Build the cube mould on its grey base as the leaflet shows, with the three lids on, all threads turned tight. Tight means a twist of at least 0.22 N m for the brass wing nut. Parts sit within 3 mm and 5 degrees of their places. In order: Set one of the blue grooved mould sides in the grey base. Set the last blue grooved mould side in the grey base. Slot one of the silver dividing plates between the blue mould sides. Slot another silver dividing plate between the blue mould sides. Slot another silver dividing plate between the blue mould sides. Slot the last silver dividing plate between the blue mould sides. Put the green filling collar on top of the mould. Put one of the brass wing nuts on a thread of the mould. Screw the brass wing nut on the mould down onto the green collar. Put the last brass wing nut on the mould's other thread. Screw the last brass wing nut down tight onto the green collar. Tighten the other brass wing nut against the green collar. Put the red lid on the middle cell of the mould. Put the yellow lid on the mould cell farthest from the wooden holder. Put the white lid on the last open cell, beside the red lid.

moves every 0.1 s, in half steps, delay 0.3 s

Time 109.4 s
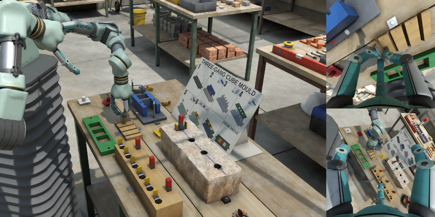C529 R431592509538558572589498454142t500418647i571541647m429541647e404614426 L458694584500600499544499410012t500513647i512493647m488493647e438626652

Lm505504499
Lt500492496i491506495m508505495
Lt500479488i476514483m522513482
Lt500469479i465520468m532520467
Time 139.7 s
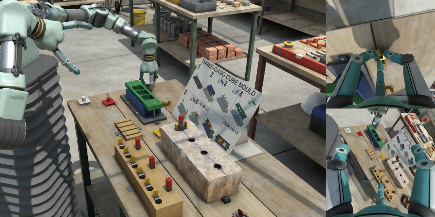C529 R431592510538558572589498454142t500418647i571541647m429541647e404614426 L485701671500600500569500572014t500516647i511494646m487491647e422610673

L432396438504540496500
L431408434500540503500t500482490i480510487m521516485
L435428438497534508500t500480489i478511485m523518483
L442446442494526511500t500478487i475512482m526519480
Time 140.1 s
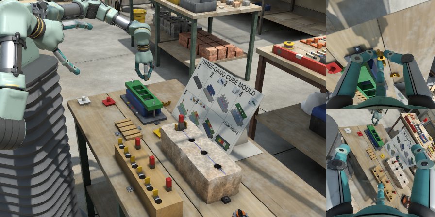C529 R431592510538558572589498454142t500418647i571541647m429541647e404614426 L479685665506600504578493562014t500516647i511494646m487491647e413601680

L451466455494516508500i476512483
L461484465496508507500m525519481
L474506478
L486520486
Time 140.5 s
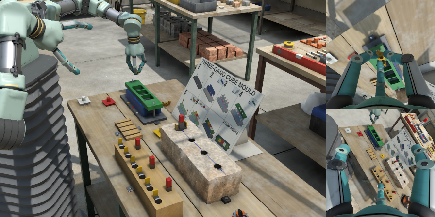C529 R431592510538558572589498454142t500418647i571541647m429541647e404614426 L468673655503600502589497546013t500515646i510493646m487492647e405597683

L494522494499502501500
hold
L497504500
hold
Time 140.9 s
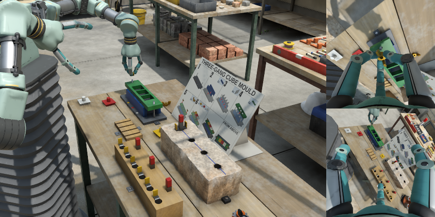C529 R431592510538558572589498454142t500418647i571541647m429541647e404614426 L464674651500600500590499544013t500515646i510493646m487492647e404596684

hold
hold
hold
hold
hold
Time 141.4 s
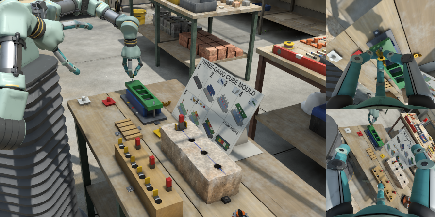C529 R431592510538558572589498454142t500418647i571541647m429541647e404614426 L464676651500600500590500543013t500515646i510493646m487492647e404597684

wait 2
L497500500499500499500
L497504503497500497500t499478488i477511484m525520480
L496508504
L496510504497500497500
L494510503
L496512501
L497512500
